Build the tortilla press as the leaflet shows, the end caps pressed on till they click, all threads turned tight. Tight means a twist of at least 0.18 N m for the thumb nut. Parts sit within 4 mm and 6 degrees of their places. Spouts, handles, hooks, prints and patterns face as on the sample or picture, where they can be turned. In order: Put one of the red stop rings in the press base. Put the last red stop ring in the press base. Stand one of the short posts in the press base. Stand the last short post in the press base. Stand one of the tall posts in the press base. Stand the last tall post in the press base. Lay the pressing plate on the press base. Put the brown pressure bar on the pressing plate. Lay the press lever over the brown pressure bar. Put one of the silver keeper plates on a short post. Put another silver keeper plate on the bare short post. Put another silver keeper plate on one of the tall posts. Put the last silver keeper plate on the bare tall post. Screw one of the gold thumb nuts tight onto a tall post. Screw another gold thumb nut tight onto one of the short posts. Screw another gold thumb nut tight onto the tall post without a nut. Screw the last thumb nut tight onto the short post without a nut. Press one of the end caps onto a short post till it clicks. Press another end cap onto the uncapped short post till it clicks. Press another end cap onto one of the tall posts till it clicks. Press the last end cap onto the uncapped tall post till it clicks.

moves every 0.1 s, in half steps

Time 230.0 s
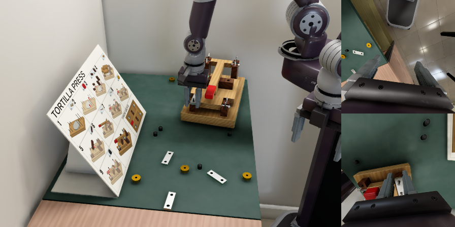C534 R517666516499600500404499527026e540544514 L585637421500600501573501432094e627526433

R502462498
R498440488
R493434475500502500500
R481460446
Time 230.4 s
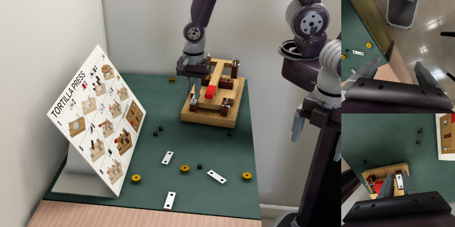C534 R515655513498600500404499528026e545536512 L585637421500600500573501432094e627526433

R469500417500502498507
R462526400500502498500
R460536396
R460540394498502502500
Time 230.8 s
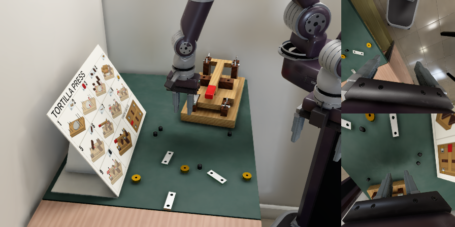C534 R507660492500600500404500529033e541541500 L584637421500600500573500432094e627526433

R462540394498504502500
R462538394
R462540394498502500500
R460540396498502500500
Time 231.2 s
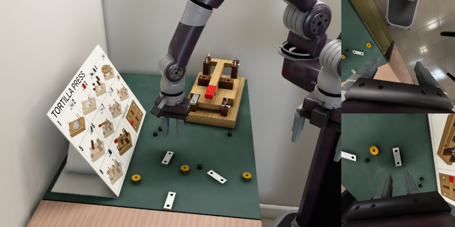C534 R498668471500600500405500531033e535552486 L585637421500600500573501432094e628526433

R463536404498504502500
R474528427
R486516453
R493506477
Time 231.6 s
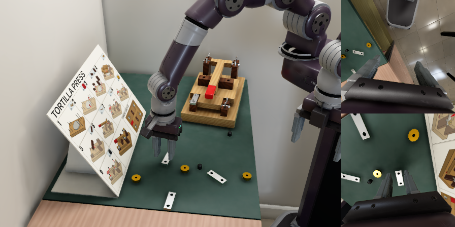C534 R493674457499600500405499533033e533562477 L585637421500600501573501432094e628526433

hold
hold
hold
R502508500
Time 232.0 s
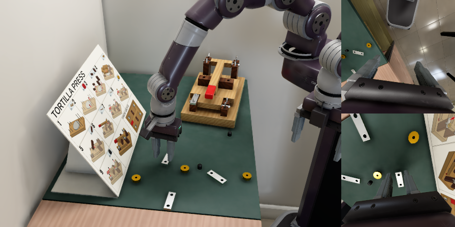C534 R493674457499600500405499533033e533563476 L585637421500600501573501432094e628526433

R502516500
R504528501
R504534501500500500500
R504530501
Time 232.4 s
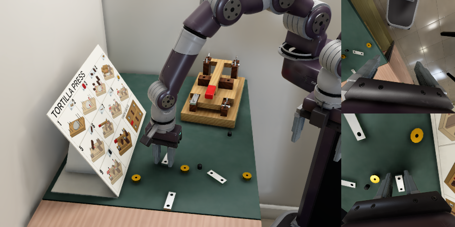C534 R493679457499600500405500533033e532567476 L585637421500600501573501432094e628526433

R502520500
R502510500
hold
hold
